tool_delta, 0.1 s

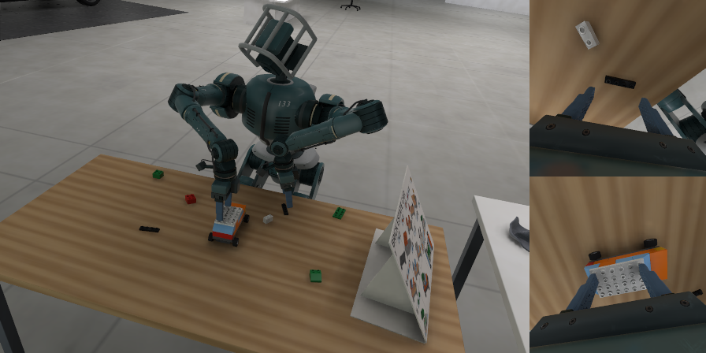R -74 735 1034, 1 100 0, 23 0 97, 73. L 139 771 1183, 20 98 2, -12 0 99, 79. Base. Camera 828, 4 50 86, 100 -7 0

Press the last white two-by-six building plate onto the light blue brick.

R502502511497501499500 L501499500500500500500
